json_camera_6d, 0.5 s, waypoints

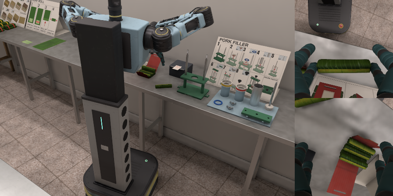R 35 -226 1667, 1 79 62, -100 -4 7, 112, tips 19 -66 131, 19 66 131, -19 66 132, -19 -66 131. L -211 -248 1699, -9 94 31, -94 -19 29, 93, tips 19 54 131, 19 -55 131, -19 -54 131, -19 55 131. Base. Camera 1639, 0 -83 -55
{"right": {"position": [0.035, -0.226, 1.667], "rotation": [-0.078, 0.616, -0.784, -0.997, -0.040, 0.068], "gripper": 0.112, "thumb": [0.019, -0.066, 0.131], "index": [0.019, 0.066, 0.131], "middle": [-0.019, 0.066, 0.132], "ring": [-0.019, -0.066, 0.131]}, "left": {"position": [-0.211, -0.248, 1.699], "rotation": [-0.332, 0.269, -0.904, -0.939, -0.187, 0.289], "gripper": 0.093, "thumb": [0.019, 0.054, 0.131], "index": [0.019, -0.055, 0.131], "middle": [-0.019, -0.054, 0.131], "ring": [-0.019, 0.055, 0.131]}, "base": [0.000, 0.000, 0.000]}

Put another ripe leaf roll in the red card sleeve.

{"right": {"position": [0.035, -0.226, 1.667], "rotation": [-0.078, 0.616, -0.784, -0.997, -0.040, 0.068], "gripper": 0.112, "thumb": [0.019, -0.067, 0.131], "index": [0.019, 0.067, 0.131], "middle": [-0.019, 0.065, 0.132], "ring": [-0.019, -0.067, 0.131]}, "left": {"position": [-0.211, -0.248, 1.699], "rotation": [-0.332, 0.269, -0.904, -0.939, -0.187, 0.289], "gripper": 0.093, "thumb": [0.019, 0.054, 0.131], "index": [0.019, -0.054, 0.130], "middle": [-0.019, -0.052, 0.132], "ring": [-0.019, 0.051, 0.131]}, "base": [-0.004, 0.013, -0.059]}
